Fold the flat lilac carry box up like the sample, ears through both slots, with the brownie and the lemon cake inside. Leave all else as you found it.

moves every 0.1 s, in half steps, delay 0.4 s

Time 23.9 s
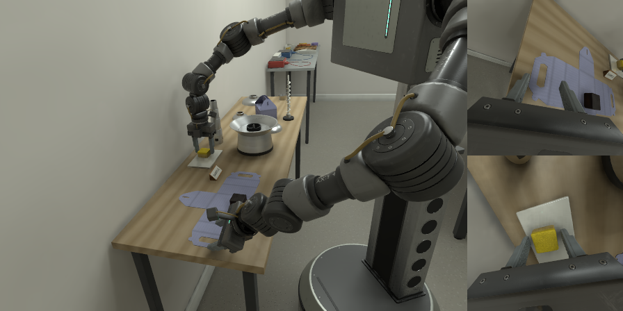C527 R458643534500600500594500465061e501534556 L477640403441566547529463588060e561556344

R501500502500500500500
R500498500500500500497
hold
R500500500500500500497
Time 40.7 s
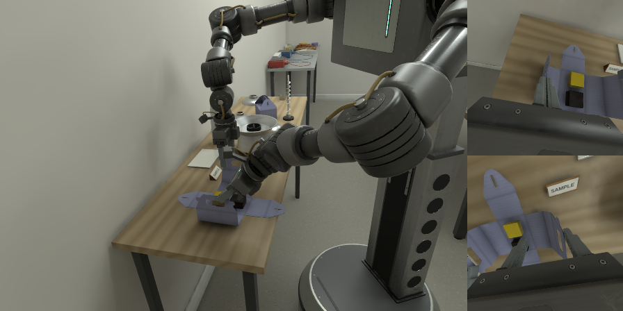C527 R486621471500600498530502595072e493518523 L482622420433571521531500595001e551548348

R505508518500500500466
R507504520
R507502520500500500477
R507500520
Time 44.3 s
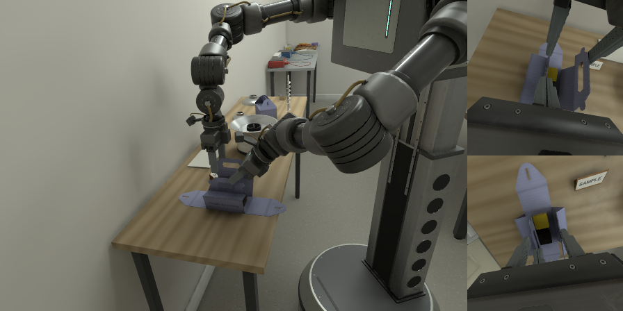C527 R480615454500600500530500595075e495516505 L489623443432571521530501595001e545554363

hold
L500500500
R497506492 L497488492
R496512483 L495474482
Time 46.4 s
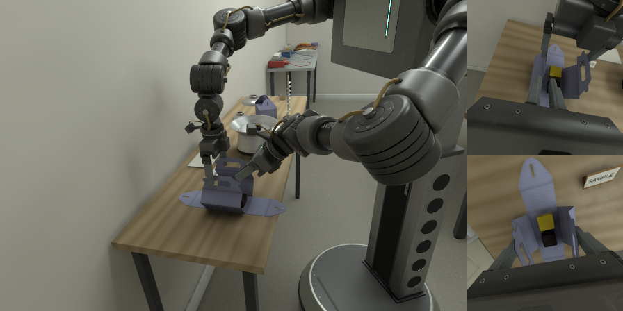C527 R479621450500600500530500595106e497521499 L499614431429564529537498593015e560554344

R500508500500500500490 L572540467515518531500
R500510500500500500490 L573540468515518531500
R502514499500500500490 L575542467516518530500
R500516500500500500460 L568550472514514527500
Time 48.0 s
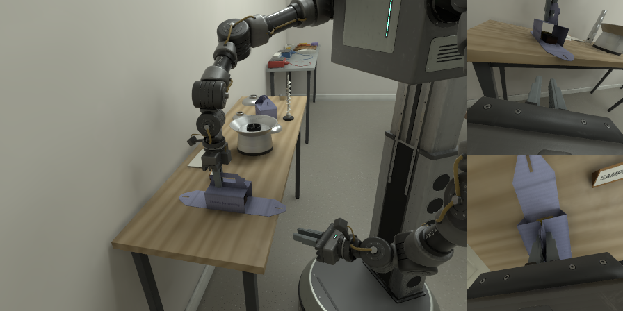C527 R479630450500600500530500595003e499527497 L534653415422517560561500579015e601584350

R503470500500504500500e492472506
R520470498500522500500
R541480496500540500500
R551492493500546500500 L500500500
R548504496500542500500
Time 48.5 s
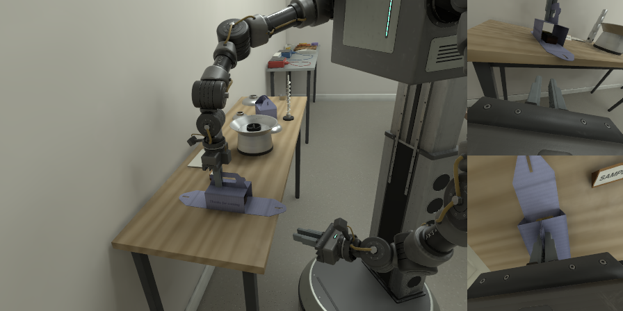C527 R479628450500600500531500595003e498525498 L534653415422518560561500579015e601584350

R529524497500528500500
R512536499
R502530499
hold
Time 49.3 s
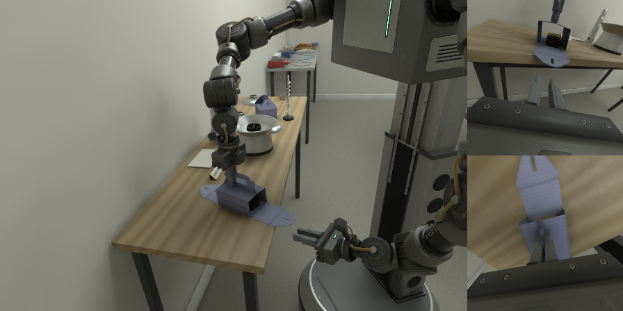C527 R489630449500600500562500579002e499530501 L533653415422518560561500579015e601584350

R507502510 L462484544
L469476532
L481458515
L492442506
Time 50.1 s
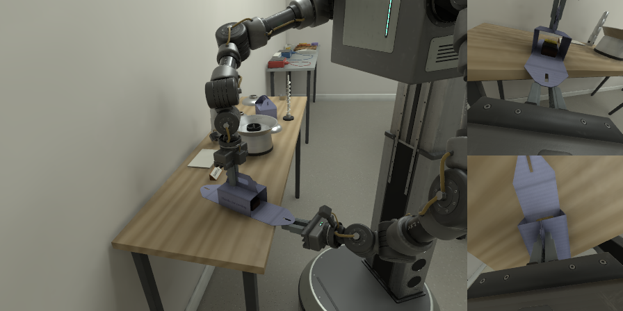C527 R491630451500600500561500579002e498530502 L526646423422518560561500579015e594581348

L465446527
L461452532
L460462533
L458470534
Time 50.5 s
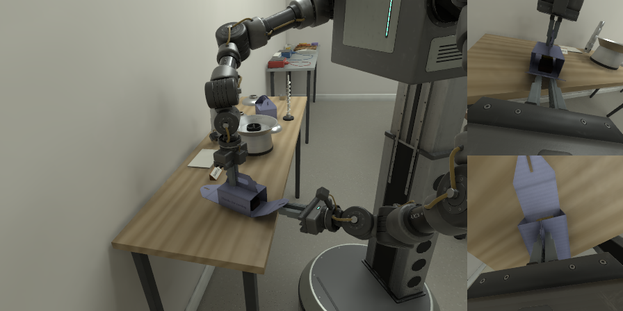C527 R491630451500600500561500579002e498530502 L523633425422518560561500579015e590575342

L457480533
L460486530
L468492525
L475496520
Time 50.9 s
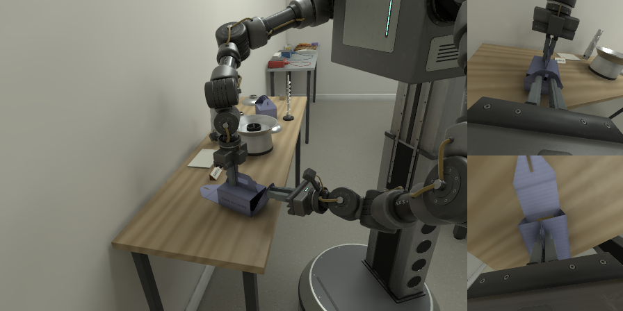C527 R491630451500600500561500579002e498530502 L515624431422518560561500579015e583573344

L484498511
L489498508
R503502498 L489500508
L489502508
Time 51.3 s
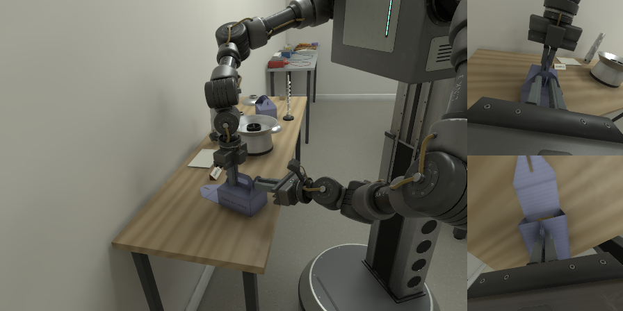C527 R491630451500600500561500579002e498530502 L508621437422518560561500579015e578574348

hold
hold
L504506495
R507504493500496500500 L519510485
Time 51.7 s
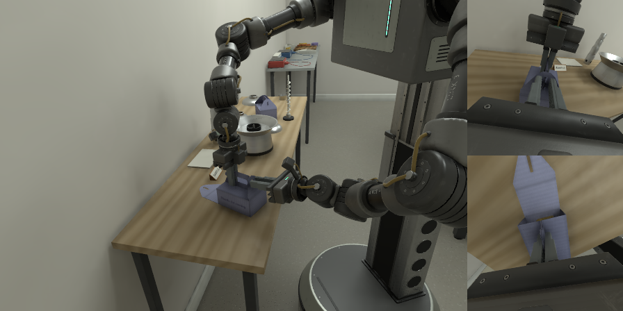C527 R490630451500600500562500579002e498530503 L506621439422518560561500579015e577574349

R506502491500482500500 L538518471
R502502489500466500500 L550518463
R497502485500442500500 L555520457e535498473
R495502482500422500500 L553518458
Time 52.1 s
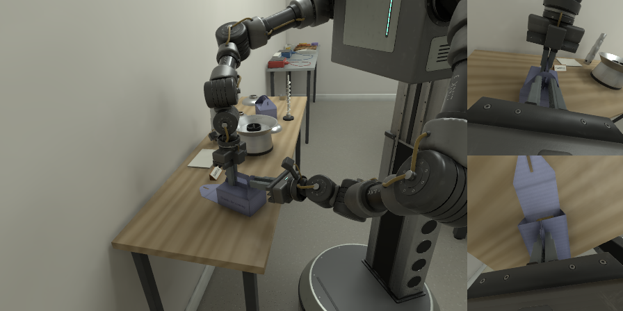C527 R490630451500600500561500579002e498530502 L506622438422518560561500579015e579574348

R495502479500402500500 L552520459
R499502474500390500500e509470454 L552520459
R506502474500384500500e511472453 L552520459
R509502474500382500500e512484465 L553522460
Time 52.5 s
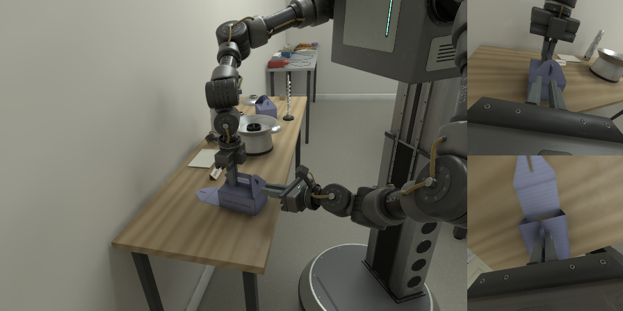C527 R490630449500600500535500594002e499527498 L517626430422518560561500579015e586574343

R514502478500384500500e510498476 L544532465
R517502483500384500500e507506483 L535546473
R522502490500384500500e504506492 L520558483
R524502493500382500500e503502493 L510566493
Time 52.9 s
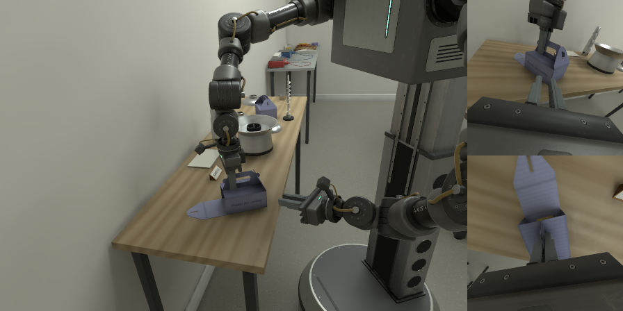C527 R491630444500600500458500591002e501522490 L528630422422518560561500579015e594573338

R527502496500382500500e502496496 L503566498
R526502502500384500500e500500500 L503562498
R522502507500388500500e498496504 L503550498
R521502512500394500500e496496508 L502536499
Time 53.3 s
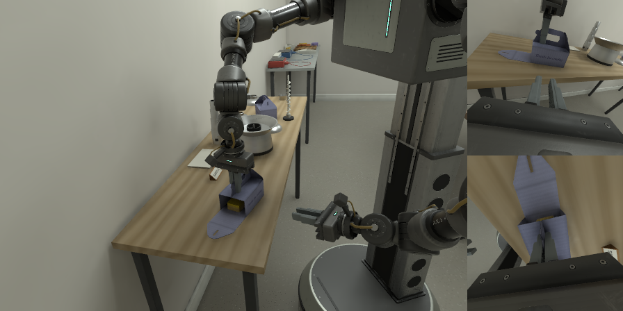C527 R494630440500600500405500530002e502522488 L534640417422518560561500579015e599578342

R516502513500412500500e496498508 L500518500
R510502510500432500500e495506511 L500506500
R505502507500462500500e497508510
R502504503
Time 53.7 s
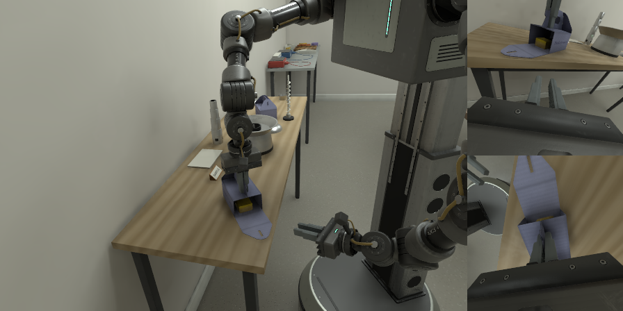C527 R499630441500600500413500451002e502521488 L535652416422517560561500579015e601584350

L500500500
hold
hold
hold
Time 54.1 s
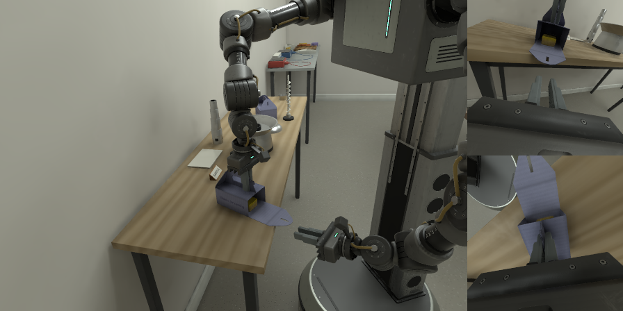C527 R501630442500600500439500421002e501522490 L535653416422518560561500579015e601584350

R498504504 L480496517
R496502505500502500500 L459492531
L454484535
L465476527
L481458515
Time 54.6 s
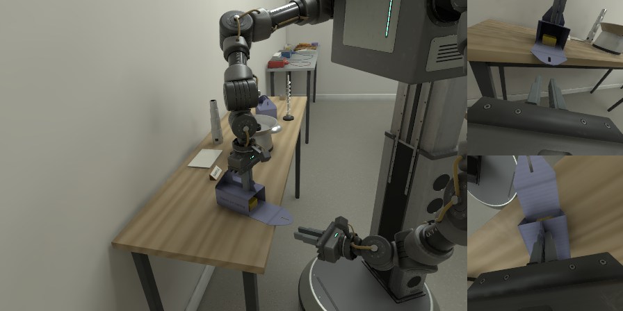C527 R501630442500600500439500420002e501522490 L535653416422518560561500579015e600585351

R498502501 L493442505
L495436503
L489436508
L479438515
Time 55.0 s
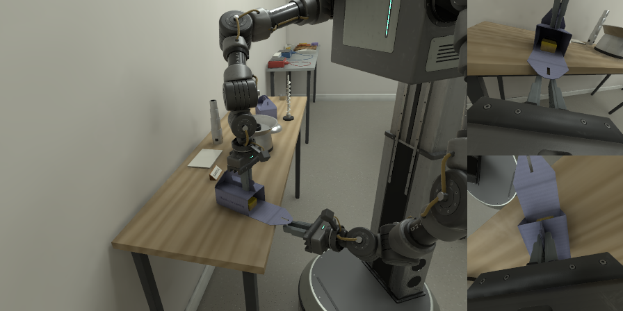C527 R501630443500600500439500421002e501522490 L526649423422518560561500579015e595583351

L473442521e470476485
L465446527
L460454530
L457462533
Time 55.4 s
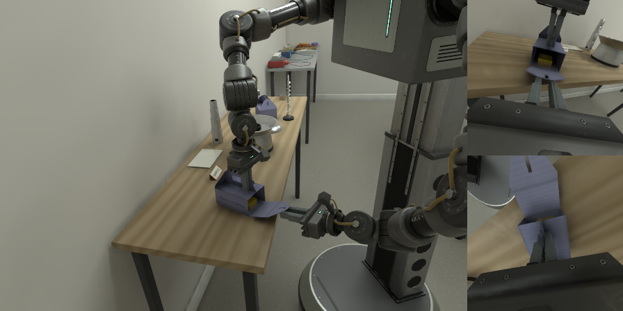C527 R501630443500600500439500421002e501522490 L525636424422518560561500579015e592577343

L458470534
L459480531
L460486530
L467492526
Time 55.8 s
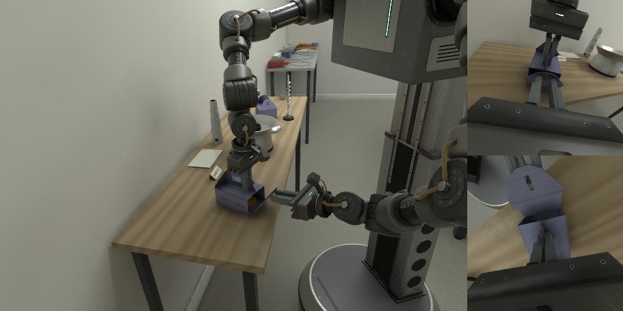C527 R501630443500600500439500421002e501522490 L517625430422518560561500579015e585573343

L475496520
L484498511
L490500507
L490504507
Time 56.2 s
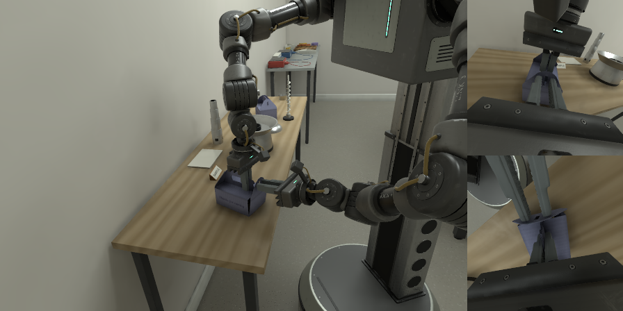C527 R501630443500600500439500421002e501522490 L509621436422518560561500579015e579573347

L487504509
L490504507
hold
hold
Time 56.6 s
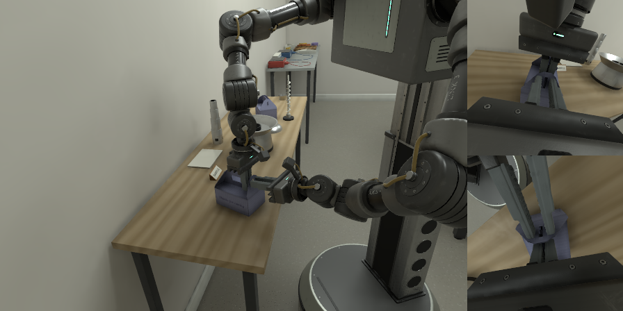C527 R501630443500600500439500421002e501522490 L506621439422518560561500579015e577574349

R502504499500502500521 L516504489
R502500499500502500533 L537504472500500500514
R502486499 L552504459e534490464
R502464499500500500527 L557500455500500500529e536488460
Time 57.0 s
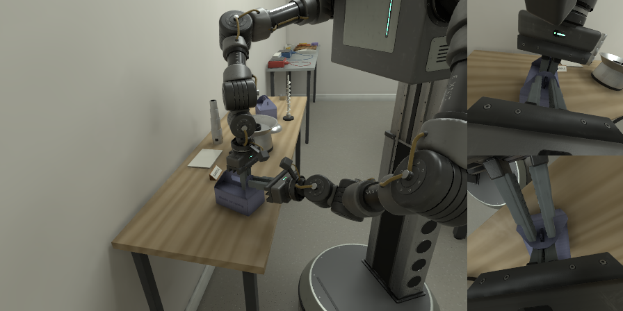C527 R500630443500600500439500421002e501522491 L505622439422518560561500579015e577574350

R502434499 L559498456e540488462
R500414500500500500512 L559500459500500500523
R498404501 L553500460
R500410503500500500500 L548500464
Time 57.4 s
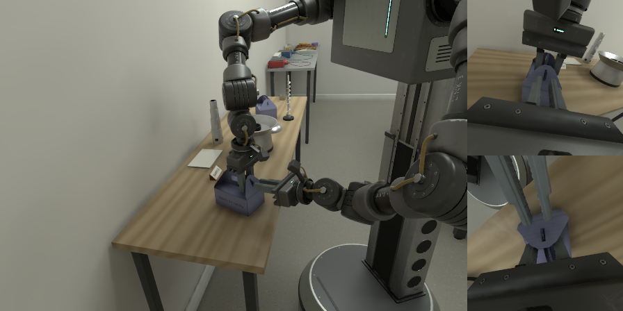C527 R501628443500600500438500421042e500520491 L512622433422518560561500579029e583573343

R500440500 L528500478
L510500493
hold
L498500501
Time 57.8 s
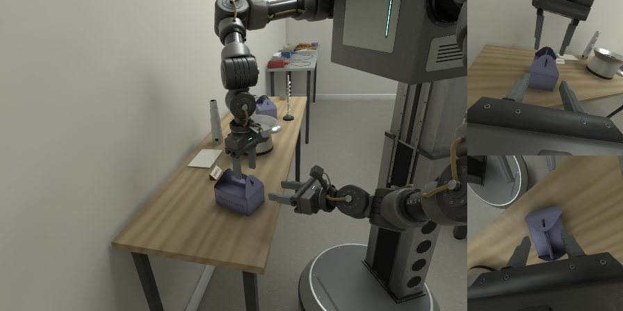C527 R501611443500600500438500421060e498506494 L524622425422518560561500579060e591570336

hold
hold
hold
hold
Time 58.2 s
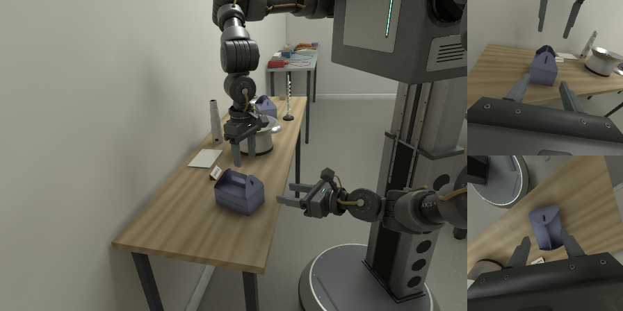C527 R501606443500600500438500421060e498504495 L526622423422518560561500579060e592570336

hold
hold
L500500500
hold
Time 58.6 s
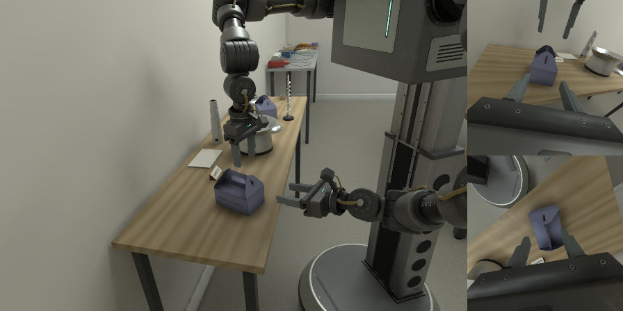C527 R501606443500600500438500421060e498504494 L526622423422518560561500579060e592570336

hold
hold
hold
hold
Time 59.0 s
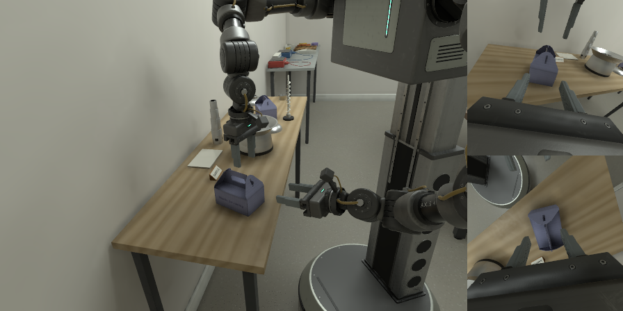C527 R501606443500600500438500421060e498504494 L526622423422518560561500579060e592570336

hold
hold
hold
hold
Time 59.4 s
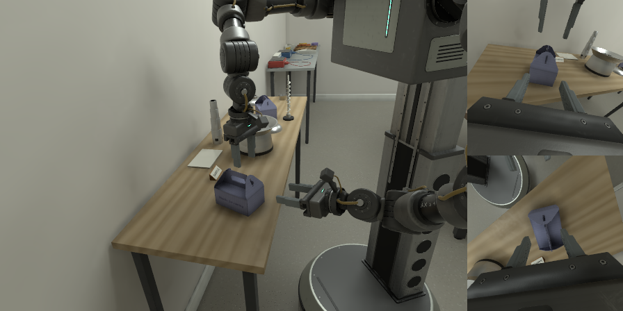C527 R501606443500600500438500421060e498504494 L526622423422518560561500579060e592570336

done
